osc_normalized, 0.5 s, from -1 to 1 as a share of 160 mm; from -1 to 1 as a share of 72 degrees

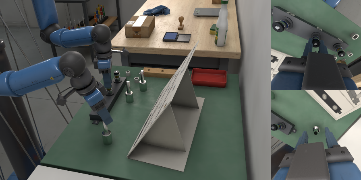R 439 -160 126, 22 20 -95, 68 -73 0, 56. L 359 104 88, 0 0 -100, -25 97 0, 24. Base. Camera 743 -810 669, -23 81 -54, 97 24 -7

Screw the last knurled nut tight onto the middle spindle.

[0.000, 0.000, 0.000, 0.000, 0.000, 0.000, -0.20, -0.001, 0.003, -0.002, -0.001, -0.006, -0.231, 0.25, 0.000, 0.000, 0.000]
